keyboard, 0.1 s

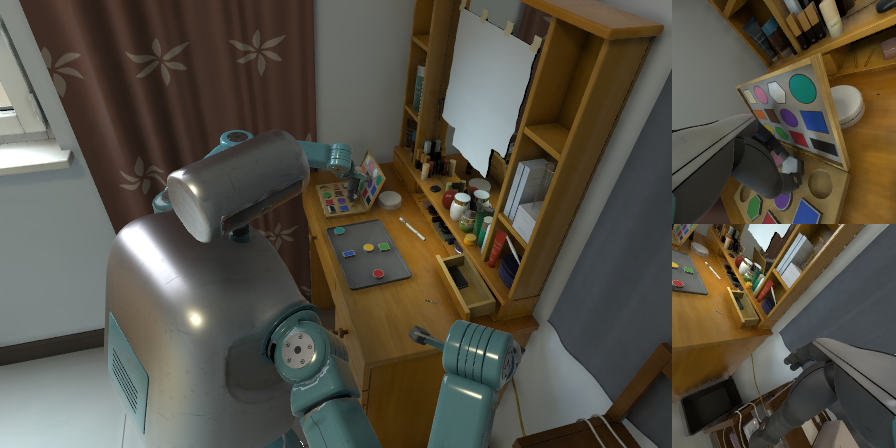R 242 651 389, 0 100 0, 76 0 65, 96, tips 15 -12 123, 21 106 124, 4 106 125. L 59 843 1167, 0 100 0, -31 0 -95, 13, tips 15 -27 124, 15 -66 126, 6 -45 62. Base. Camera 877, 0 64 77, 100 0 0

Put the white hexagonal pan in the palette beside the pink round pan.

L> x13
